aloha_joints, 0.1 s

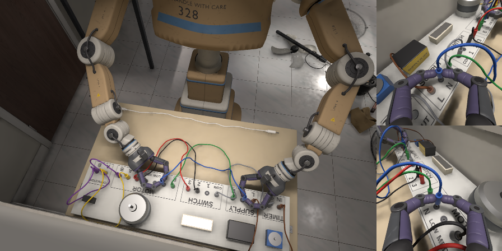R joints 60 18 -81 48 -18 16 141, 606 -64 82, 50 73 -48, 84 -53 6, 7, tips 0 -13 131, 0 10 130. L joints 67 35 -92 57 -18 18 153, 606 211 84, 52 -61 -59, -78 -63 -4, 7, tips 0 12 130, 0 -11 131. Torso joints 583. Base. Camera 767 90 890, -44 -12 -89, -20 98 -4
[1.175, 0.617, -1.613, 0.998, -0.321, 0.313, 2.678, 0.06, 0.000, 0.012, 0.130, 0.000, -0.011, 0.131, 1.046, 0.315, -1.413, 0.833, -0.312, 0.280, 2.469, 0.05, 0.000, -0.013, 0.131, 0.000, 0.010, 0.130, 0.583, 0.000, 0.000, 0.000]

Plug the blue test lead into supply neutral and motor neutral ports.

[1.155, 0.603, -1.612, 0.968, -0.309, 0.323, 2.667, 0.00, 0.000, -0.003, 0.120, 0.000, 0.011, 0.115, 1.034, 0.290, -1.416, 0.781, -0.298, 0.308, 2.455, 0.00, 0.000, -0.003, 0.125, 0.000, -0.005, 0.121, 0.583, 0.000, 0.000, 0.000]
